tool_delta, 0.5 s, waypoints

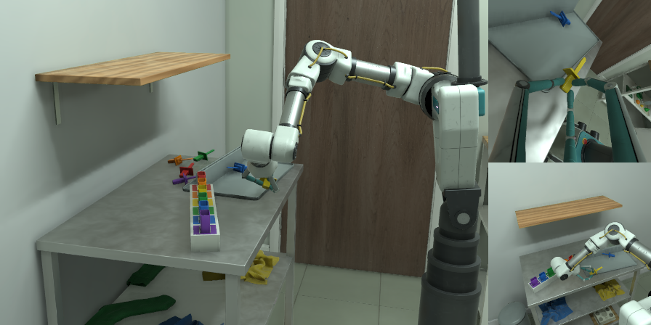R 74 512 1608, 13 59 79, 99 -11 -8, 19, tips 0 -18 199, 10 6 198, -14 10 199. Base. Camera 567, 0 27 96, 100 -1 0

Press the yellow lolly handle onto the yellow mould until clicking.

R506501492500500500485t500505499i500500500m503494498 B500500500
